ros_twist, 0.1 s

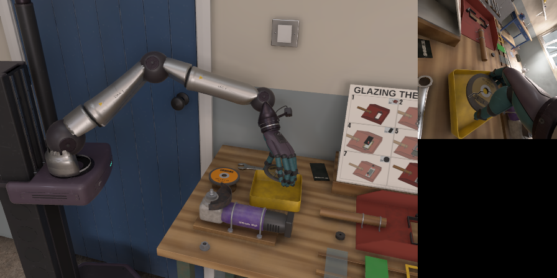R 716 -16 72, -15 -13 -98, 64 -77 0, 89, tips 15 -6 124, 21 100 125, 4 96 126, -12 94 121, -28 95 107. Base. Camera 577 -1032 735, -6 88 -47, 100 6 -2

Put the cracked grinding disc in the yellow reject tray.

twist: {linear: {x: -0.004, y: -0.002, z: -0.031}, angular: {x: 0.00, y: 0.00, z: 0.00}}
gripper: {position: 0.074}
thumb: {thumb_x: 0.000, thumb_y: 0.000, thumb_z: 0.000}
index: {index_x: 0.000, index_y: 0.000, index_z: 0.000}
middle: {middle_x: 0.000, middle_y: 0.000, middle_z: 0.000}
ring: {ring_x: 0.000, ring_y: 0.000, ring_z: 0.000}
little: {little_x: 0.000, little_y: 0.000, little_z: 0.000}
cmd_vel: {linear: {x: 0.000, y: 0.000}, angular: {z: 0.00}}
